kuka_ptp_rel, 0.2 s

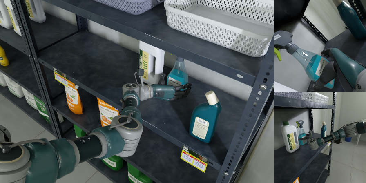R joints 65 11 -88 48 -17 -73 -167, 815 -126 85, 99 5 -12, 5 -100 0, 96, tips 15 -18 120, 21 111 121, 4 111 123, -12 112 119, -28 109 99. Torso joints 684. Camera 14 -546 806, 58 47 -66, 63 -78 0

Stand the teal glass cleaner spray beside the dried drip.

PTP_REL {A1 0.72, A2 -3.89, A3 0.14, A4 -8.48, A5 -0.08, A6 4.53, A7 0.83}
SET_thumb({thumb_x 0.0, thumb_y 0.9, thumb_z 0.9})
